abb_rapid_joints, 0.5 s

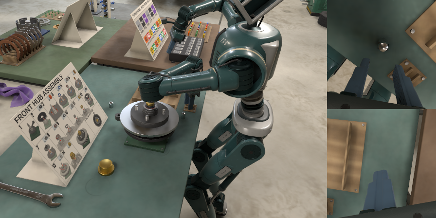R joints 114 72 -109 132 -95 73 41, 394 -246 197, 31 12 -94, 34 -94 0, 0. L joints 78 20 -99 134 -107 88 146, 230 37 75, 0 1 -100, 50 -86 -1, 37. Torso joints 406. Base. Camera 126 1195 845, 15 -81 -57, -97 -23 6
T_ROB_R: MoveAbsJ [113.9,71.7,-109.0,132.3,-94.7,72.9,41.4], vmax, fine, tool0;
T_ROB_R: g_MoveTo 0.0;
T_ROB_L: MoveAbsJ [78.4,19.8,-99.2,133.9,-106.6,88.5,145.6], vmax, fine, tool0;
T_ROB_L: g_MoveTo 37.0;
Set_torso [405.7];
Set_base [0.0,0.0,0.0];

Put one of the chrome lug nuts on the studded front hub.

T_ROB_R: MoveAbsJ [113.9,71.7,-109.0,132.3,-94.8,72.8,41.4], vmax, fine, tool0;
T_ROB_R: g_MoveTo 0.2;
T_ROB_L: MoveAbsJ [76.9,22.9,-101.8,132.2,-110.0,86.2,143.7], vmax, fine, tool0;
Set_base [0.1,0.0,0.0];
